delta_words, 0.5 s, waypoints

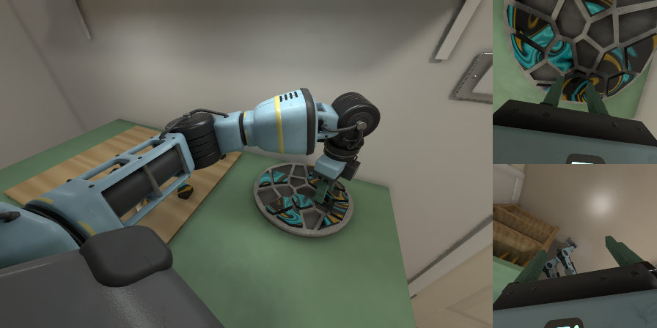R 459 278 -254, -1 100 0, 35 0 -94, 110. L 200 356 338, 0 100 0, 71 0 71, 41. Base. Head 40 38. Camera 420, 0 61 79, 100 0 0

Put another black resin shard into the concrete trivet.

R right 0 L down 7 tipaway 0 close 10 B500500500
